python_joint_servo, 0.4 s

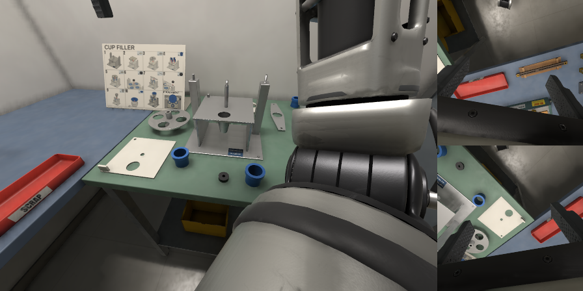R joints 158 22 -114 82 -30 106 -125, 328 -97 357, 0 0 -100, 0 100 0, 110. L joints -14 143 63 94 -32 111 -127, 287 184 357, 0 0 -100, 0 100 0, 110. Torso joints 307. Base. Head -51 40. Camera 93 -66 340, 48 -60 -64, -78 -62 0
right.servo_j([2.754, 0.379, -1.988, 1.435, -0.528, 1.847, -2.174])
right.gripper.move(0.110)
left.servo_j([-0.251, 2.491, 1.093, 1.640, -0.551, 1.931, -2.217])
left.gripper.move(0.110)
torso.move(0.307)
base.move(0.000, 0.000, 0.000)
head.move(-0.896, 0.697)

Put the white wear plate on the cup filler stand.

right.servo_j([2.727, 0.371, -2.036, 1.446, -0.514, 1.808, -2.046])
right.gripper.move(0.070)
left.servo_j([-0.252, 2.491, 1.093, 1.640, -0.552, 1.931, -2.217])
